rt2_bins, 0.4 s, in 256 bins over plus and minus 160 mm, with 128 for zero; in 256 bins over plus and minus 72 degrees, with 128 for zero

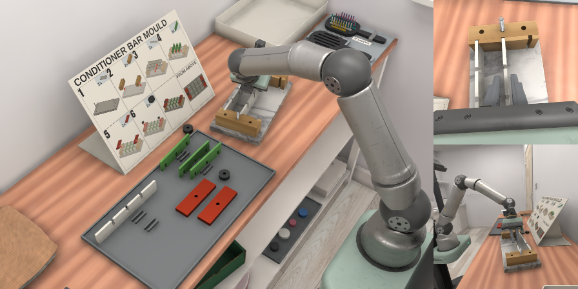R 589 -189 71, 12 -57 -81, -98 -21 0, 16. Camera -25 836 1062, 41 -55 -72, -80 -60 0

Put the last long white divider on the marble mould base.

0 132 155 172 127 128 158 218
